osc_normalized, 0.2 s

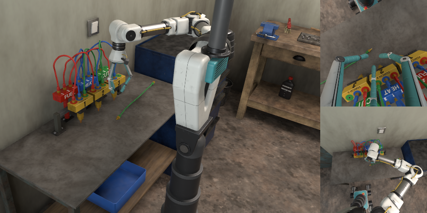R 493 -213 177, -2 11 -99, 84 54 4, 40, tips 0 -26 199, 23 13 200, -23 13 200. Base. Camera -289 876 929, 38 -76 -53, -87 -49 8

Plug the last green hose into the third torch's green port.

[-0.015, -0.067, -0.303, 0.011, -0.010, 0.120, 0.55, 0.000, 0.000, 0.000, 0.000, 0.000, 0.000, 0.000, 0.000, 0.000, 0.000, 0.000, 0.000]
